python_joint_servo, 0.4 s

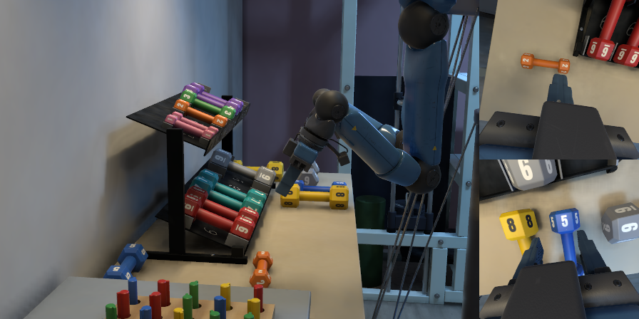R joints 13 0 119 6 -103 -19, 467 -281 130, 28 4 -96, 14 -99 0, 56. L joints 42 -9 140 15 -106 -24, 366 401 211, 47 9 -88, 20 -98 0, 0. Torso joints 645. Base. Camera 14 1806 587, 30 -93 -21, -95 -31 0
right.servo_j([0.228, -0.002, 2.068, 0.107, -1.801, -0.333])
right.gripper.move(0.056)
left.servo_j([0.738, -0.154, 2.445, 0.260, -1.842, -0.413])
left.gripper.move(0.000)
torso.move(0.645)
base.move(0.000, 0.000, 0.000)

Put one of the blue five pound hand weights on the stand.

right.servo_j([0.306, -0.116, 2.136, 0.091, -1.839, -0.409])
left.servo_j([0.737, -0.153, 2.445, 0.259, -1.842, -0.412])
